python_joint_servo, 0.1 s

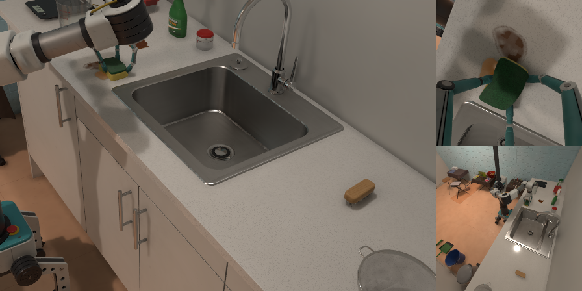R joints 123 34 -102 121 109 -82 83, 510 -51 935, 0 0 -100, 100 2 0, 65, tips 0 -39 200, 33 21 200, -33 20 200. Torso joints 246. Base. Camera -216 -1502 1852, 50 62 -60, 81 -58 8
arm.servo_j([2.140, 0.586, -1.779, 2.111, 1.894, -1.429, 1.447])
arm.gripper.move(0.065)
arm.move_thumb(0.000, -0.039, 0.200)
arm.move_index(0.033, 0.021, 0.200)
arm.move_middle(-0.033, 0.020, 0.200)
torso.move(0.246)
base.move(0.000, 0.000, 0.000)

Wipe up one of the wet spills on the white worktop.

arm.servo_j([2.142, 0.614, -1.778, 2.213, 1.880, -1.406, 1.518])
arm.gripper.move(0.050)
arm.move_thumb(0.000, -0.034, 0.199)
arm.move_index(0.029, 0.017, 0.200)
arm.move_middle(-0.029, 0.017, 0.200)
